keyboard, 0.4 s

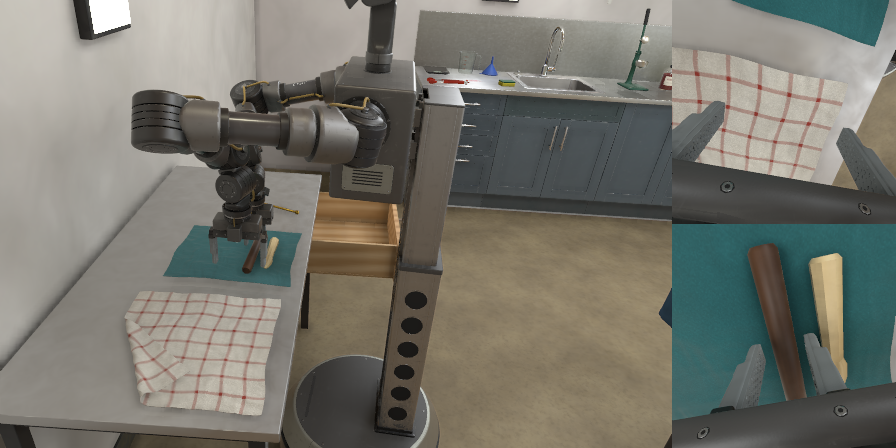R -206 784 1303, 0 100 0, 100 0 -4, 39. L -206 689 1053, 0 100 0, 100 0 -6, 110. Base. Camera 1631, 3 48 88, 100 -5 0

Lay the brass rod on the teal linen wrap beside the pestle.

R> d6 r14 w65 q14
